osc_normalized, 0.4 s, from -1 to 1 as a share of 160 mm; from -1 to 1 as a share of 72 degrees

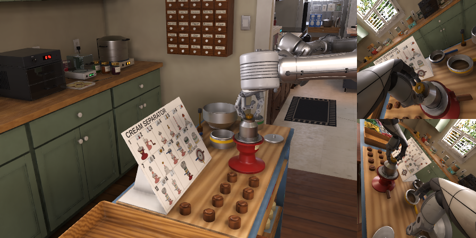R 523 -188 268, 0 0 -100, 77 64 0, 83, tips 10 1 134, 26 100 135, 7 101 136, -11 43 71. L 534 67 242, 1 1 -100, -95 -31 -1, 30, tips 15 -27 135, 26 -73 135, 7 -74 135, -11 -43 71. Base. Camera 267 1254 679, 41 -84 -35, -90 -43 -2

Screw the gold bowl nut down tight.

[0.002, -0.003, -0.001, 0.000, 0.000, 0.000, -0.61, 0.000, 0.000, 0.000, 0.000, 0.000, 0.000, 0.000, 0.000, 0.000, 0.000, 0.000, 0.000, 0.002, -0.003, -0.001, 0.000, 0.000, 0.000, 0.61, 0.001, -0.035, -0.001, 0.005, 0.023, -0.002, 0.000, 0.021, -0.006, 0.000, 0.000, 0.000, 0.000, 0.000, 0.000]
